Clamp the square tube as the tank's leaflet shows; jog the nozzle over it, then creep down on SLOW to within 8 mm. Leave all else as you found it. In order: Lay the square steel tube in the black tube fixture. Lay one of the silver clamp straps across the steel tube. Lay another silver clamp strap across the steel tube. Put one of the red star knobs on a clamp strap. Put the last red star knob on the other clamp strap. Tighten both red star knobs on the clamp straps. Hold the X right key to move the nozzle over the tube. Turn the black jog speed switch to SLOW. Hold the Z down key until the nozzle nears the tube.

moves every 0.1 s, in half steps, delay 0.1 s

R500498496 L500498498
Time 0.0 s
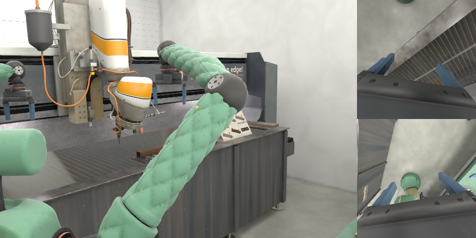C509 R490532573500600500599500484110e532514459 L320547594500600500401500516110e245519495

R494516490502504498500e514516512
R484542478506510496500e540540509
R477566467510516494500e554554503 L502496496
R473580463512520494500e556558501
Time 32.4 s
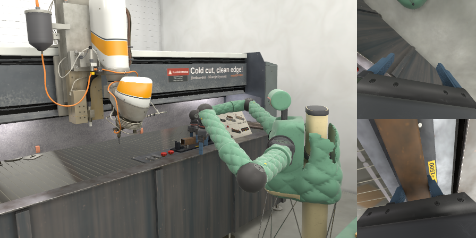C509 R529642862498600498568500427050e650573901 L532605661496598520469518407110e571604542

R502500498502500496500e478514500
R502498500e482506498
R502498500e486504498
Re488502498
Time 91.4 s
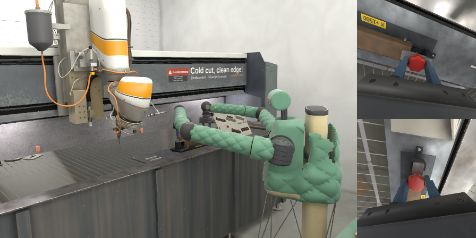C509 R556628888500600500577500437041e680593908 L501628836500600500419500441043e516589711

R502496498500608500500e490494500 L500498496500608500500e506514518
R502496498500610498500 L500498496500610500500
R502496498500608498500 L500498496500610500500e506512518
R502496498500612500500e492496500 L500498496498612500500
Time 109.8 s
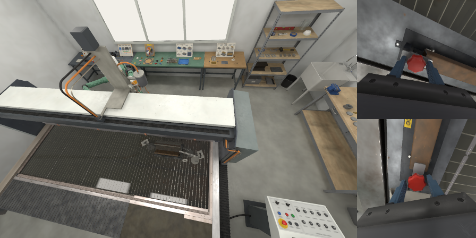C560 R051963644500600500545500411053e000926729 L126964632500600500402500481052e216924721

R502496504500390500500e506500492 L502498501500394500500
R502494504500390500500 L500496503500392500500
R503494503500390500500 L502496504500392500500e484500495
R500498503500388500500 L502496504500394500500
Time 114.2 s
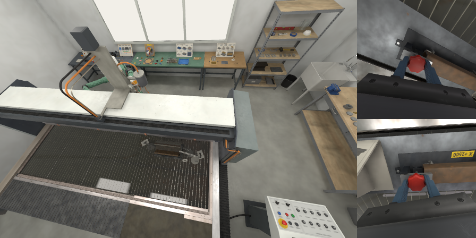C560 R051964644500600500599500483042e000926729 L126964631500600500400500505042e216925720

R500496503500478500500e508498491 L502496504500496500500
hold
hold
hold
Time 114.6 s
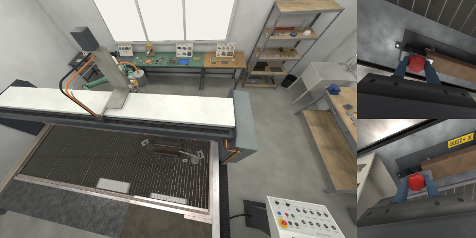C560 R051964644500600500598500482041e000926729 L126964632500600500400500506042e216925720

hold
R500496503500538500500
R500496503500578500500
R500496503500596500500
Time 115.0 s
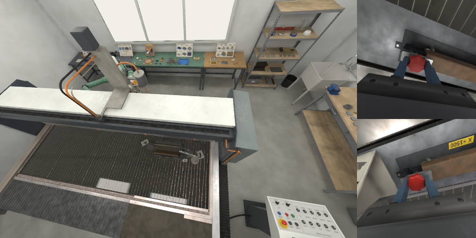C560 R051964644500600500593500464041e000926729 L126964632500600500400500506042e216925720

R500496503500480500500e506498492 L502496504500500500500
hold
hold
hold
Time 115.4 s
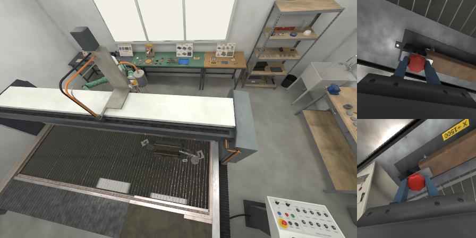C560 R051964644500600500592500462041e000926729 L126964632500600500400500506042e216925720

hold
R502496504499520502500 L502496504500524500500
R502496504500544500500 L502496504500550500500
R502496504500558500500 L502496504500558500500
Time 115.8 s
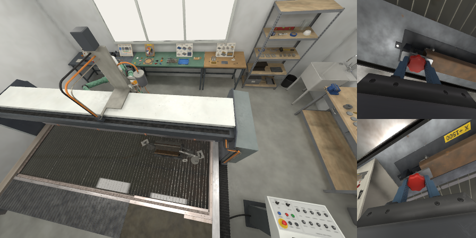C560 R051964644500600500589500454042e000926729 L126964632500600500401500517042e216926720

R500496503500558500500 L502496504500558500500e484508495
R500496503500556500500 L500496503500554500490
R502496501500550500490 L502496501500548500490
R499496502500530500490 L500496503500530500490
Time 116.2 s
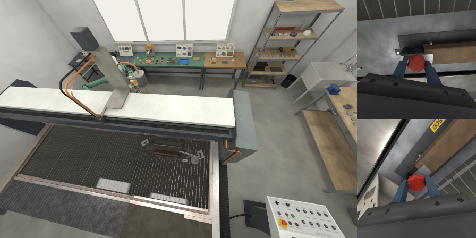C560 R051964644500600500566500425044e000926729 L126964632500600500414500552044e216927720

R500496503500514500490
hold
hold
hold
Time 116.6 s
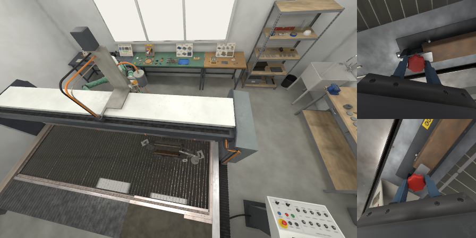C560 R051964644500600500559500419043e000927729 L126964632500600500419500559043e216927720

hold
R500496503499502502513 L502496504499502502514
hold
R503496503500502500500 L502498501500500500500
hold
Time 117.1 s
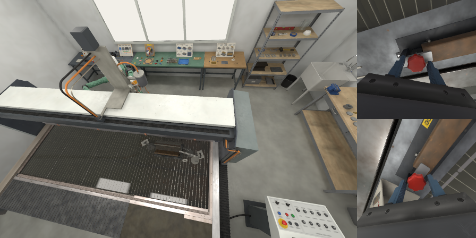C560 R051964644499600500558500419056e000926729 L126964632500600500420500560057e216927720

R500496503500478500500 L500480503
R500496503500440500500e505498494 L502446504
R502496504500414500503 L507420516500496500500e486460504
R502494504500406500500 L517416540500488500500
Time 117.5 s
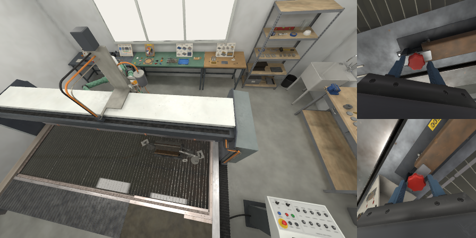C560 R051964644500600500579500439056e000926729 L126957632500600500420500559057e215921721

R502496504500404500500 L531424564500484500500
R502496501500404500500e508500491 L537446582500484500500
R502498501500402500500 L544460592500480500500
R502496501500402500500 L543470599500478500500e570494528
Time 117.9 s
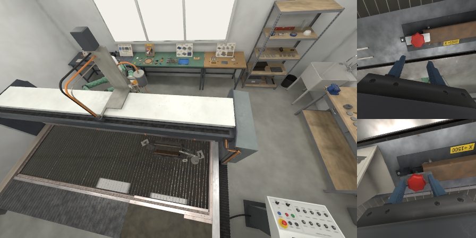C560 R051964644499600500600501508059e000927728 L132943646500600499413501549057e230916727

R500496503500404500500 L543474599502478501500e570486534
R500496503500406500500 L541478598502478501500e567460544
R500498503500402500500 L544480601502476501500e569458551
R500496503500404500500 L547478600503474500500e565476547
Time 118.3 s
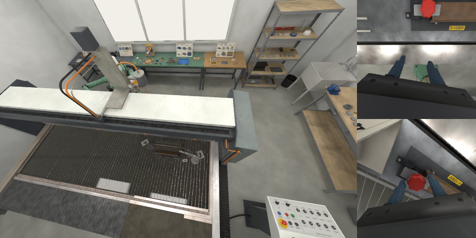C560 R051964644500600500569500573059e000928728 L141938667500600499406500534057e247907738

R500496503500404500500 L553480597503474500500e564492545
R502496501500406500500 L555480591502474501500e563494546
R502496501500404500500 L560482591502474501500e564492552
R502496501500402500500 L567482588503474500500e567496557
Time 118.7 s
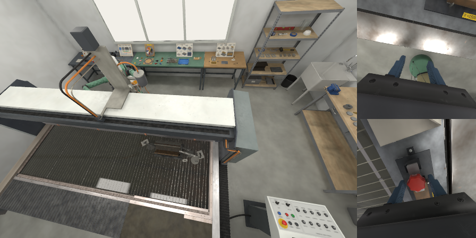C560 R051964644500600500503500600059e000928728 L153934688500600499401500515057e263904751

R500478503499424502500 L573482585503474500500e568496563
R500448503497464503500 L574484581502474501500
R505420504492482504540 L579486577500476500500
R509408505487480507540 L581486571500478500500e563506572
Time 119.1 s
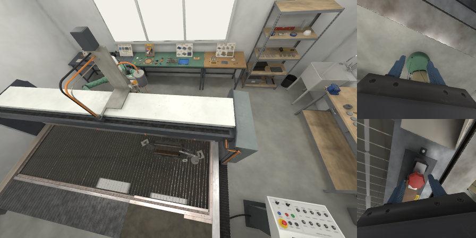C560 R051957644499600498458501591059e000926728 L168931706499600499400499495057e279903767

R517410511481476510540 L584486571503476500500e563508577
R526422521480474512540 L584486571503478500500e559510579
R536436529480474512500 L584488568500480500500e557514582
R542446531478474511500 L584486568500482500500e554516585
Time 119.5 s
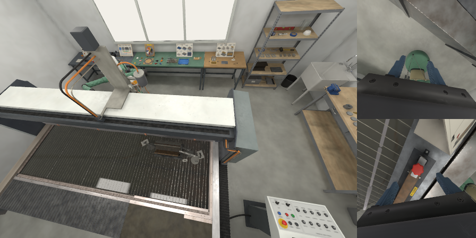C560 R055939647493598483442510581099e000921727 L186928721500600499402499478057e293904787

R543456533478472511500 L578486563503484500500e546518579
R545458534480472512500 L567488554503488500500e537516569
R543462533480474512500 L545492537500492500500
R543462533478474511500e513476493 L520496516500496500500
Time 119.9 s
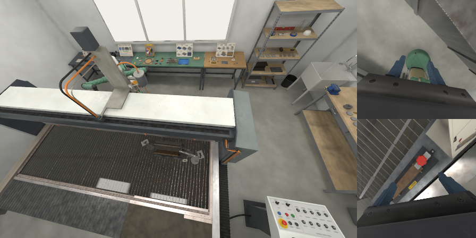C560 R065929654490594466425516565110e000916726 L202926733499600499405499468057e301907803

R543464533478472511500e512476494
R542464531480474512500
R543462533480474512500
R545460534478472511500
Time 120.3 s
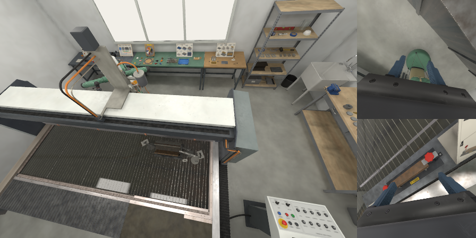C560 R074922660491586449412517545110e000912726 L203926734500600500406499467057e302907804

R545460534480472509500
R545460534481474510500
R547460534480474512500e518472491
R549460535478474511500e518470494
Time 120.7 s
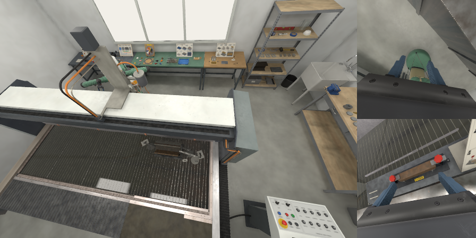C560 R083914667496576435404515523110e000907725 L203926734500600500406500467057e302907804

R551458539478472511500
R552458540480472512500
R554454541478474511500
R559450545480474509500
